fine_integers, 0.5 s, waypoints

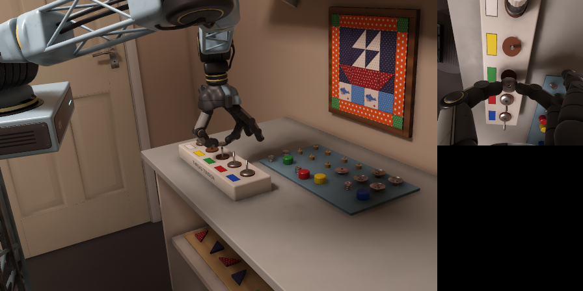R 565 157 87, 0 0 -100, 96 30 0, 23, tips 0 -26 158, 30 108 169, 0 20 160, -30 108 169. Base. Camera 351 -1066 541, 15 93 -35, 98 -19 -8
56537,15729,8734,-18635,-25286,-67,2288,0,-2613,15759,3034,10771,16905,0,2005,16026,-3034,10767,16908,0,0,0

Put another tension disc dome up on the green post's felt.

56505,15660,8080,-18636,-25286,-73,788,0,-2372,15620,3034,10826,16920,0,1607,15834,-3034,10822,16923,25,0,-2
